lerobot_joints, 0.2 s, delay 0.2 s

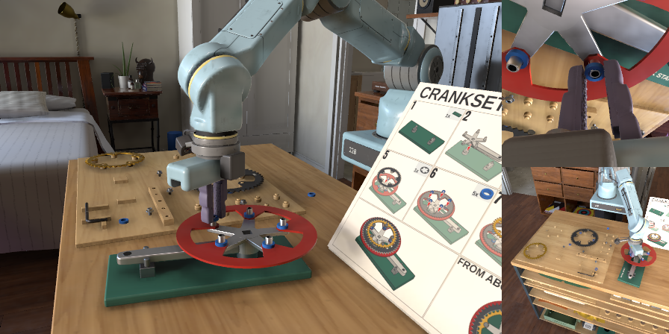R joints -19 62 15 62 -33 67 -103, 657 296 910, 0 1 -100, 87 50 1, 15. Torso joints 581. Base. Camera 822 866 1156, -34 -89 -29, -93 35 1
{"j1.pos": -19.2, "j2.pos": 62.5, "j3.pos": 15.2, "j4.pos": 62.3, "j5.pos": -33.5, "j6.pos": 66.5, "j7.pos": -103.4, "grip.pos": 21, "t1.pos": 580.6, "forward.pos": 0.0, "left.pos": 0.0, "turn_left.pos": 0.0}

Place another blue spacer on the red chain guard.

{"j1.pos": -19.2, "j2.pos": 63.0, "j3.pos": 15.2, "j4.pos": 62.4, "j5.pos": -33.4, "j6.pos": 65.7, "j7.pos": -103.0, "grip.pos": 13, "t1.pos": 580.6, "forward.pos": 0.1, "left.pos": 0.2, "turn_left.pos": 0.0}
